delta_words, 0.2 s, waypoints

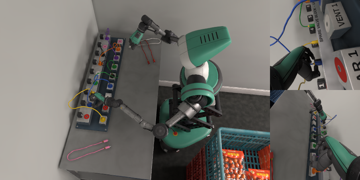R -25 1220 1118, -21 97 14, -53 1 -85, 12, tips 17 28 107, 17 66 108, 6 44 74, -10 40 66, -21 39 59. L -341 1327 701, -86 45 -26, 38 20 -90, 12, tips 17 -28 107, 17 -66 108, 6 -44 74, -10 -40 69, -21 -39 60. Base. Camera 1412, -2 86 52, 100 2 0

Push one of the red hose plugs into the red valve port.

R left 3 down 1 away 15 tipnear 1 cw 8 tipright 1 close 1i500500500m500499500r500500499l500500500 L right 43 up 17 away 12 tipright 2t500500500i500500500m500500500r500500499l500500500 B500500500
